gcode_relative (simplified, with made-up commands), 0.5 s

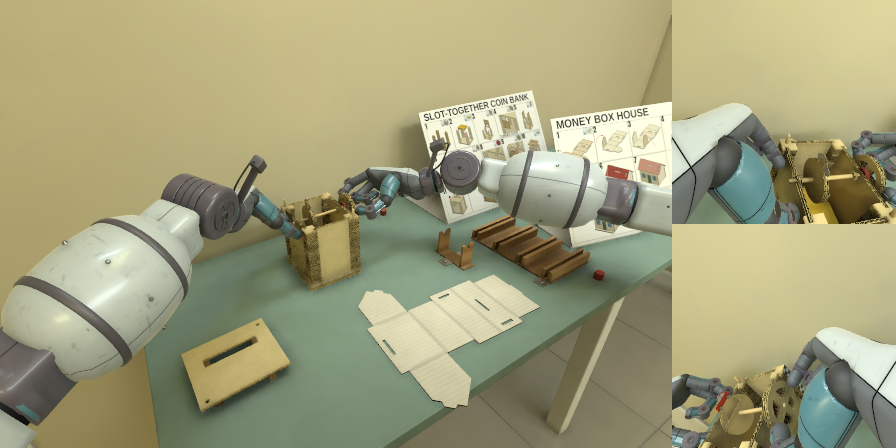R 891 -18 128, -11 92 -38, 99 12 -1, 32, tips 22 22 137, 24 93 138, 9 55 79. L 872 129 134, 10 -69 -71, -99 -14 0, 29, tips 17 -24 153, 21 -93 155, 9 -54 93. Base. Camera 209 265 517, 81 -30 -51, -37 -93 -6

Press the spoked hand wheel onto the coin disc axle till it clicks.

T1 G91 G1 X-0.9 Y7.5 Z-0.8 A0.0 B0.0 C0.0 S17.0
T2 G91 G1 X0.5 Y-2.3 Z-0.3 A0.0 B0.0 C0.0 S29.1
T2 M100 (thumb) 7.4 0.8 0.6
T2 M100 (index) 1.2 0.8 -0.1
